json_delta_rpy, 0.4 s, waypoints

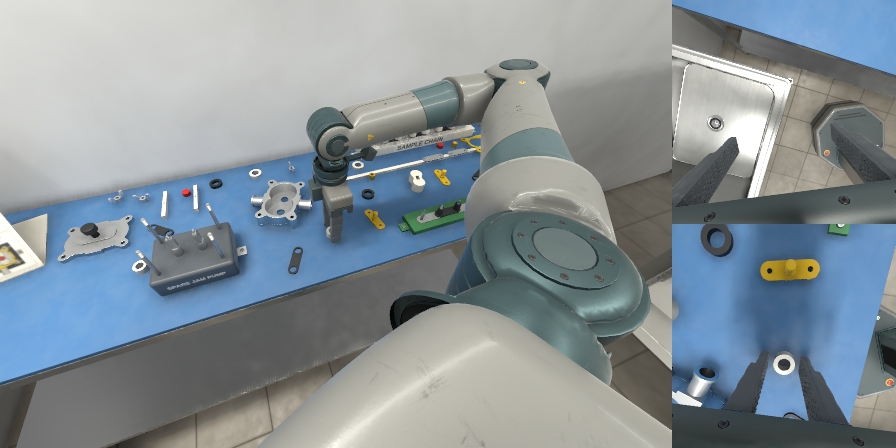R 415 -341 19, 0 0 -100, -90 43 0, 42. L 451 475 307, 0 0 -100, 0 -100 0, 128. Base. Head -44 49. Camera 109 -54 531, 46 -45 -76, -70 -72 0

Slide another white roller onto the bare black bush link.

{"right": {"position": {"x": 0.1, "y": -0.6, "z": 0.3}, "grip": 0.00}, "left": {"position": {"x": -0.1, "y": 0.1, "z": 0.0}, "rotation": {"roll": 0.1, "pitch": 0.0, "yaw": 0.0}}, "base": {"forward": 0.3, "left": 0.0, "turn_left": 0.0}, "head": {"pan": 0.1, "tilt": 0.0}}
